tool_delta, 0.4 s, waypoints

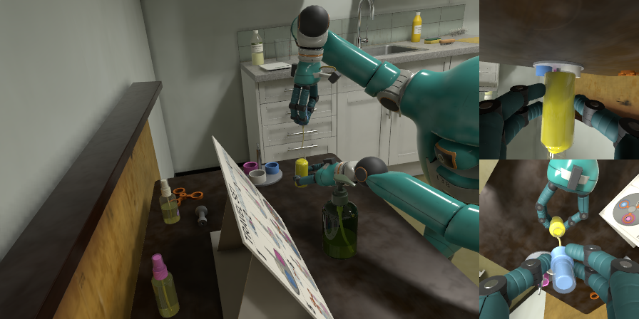R 142 277 888, -11 99 6, -60 -2 -80, 13, tips 0 -15 144, 12 14 145, -12 17 147. L 135 452 893, -53 36 77, -82 0 -57, 28, tips 0 23 144, 12 -22 146, -12 -22 146. Base. Camera 527, -4 39 92, 99 11 0

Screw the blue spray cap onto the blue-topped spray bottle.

R502501508501500500487t500527485i500478489m500476489 L500500500500500500485t500469484i500525490m500526490
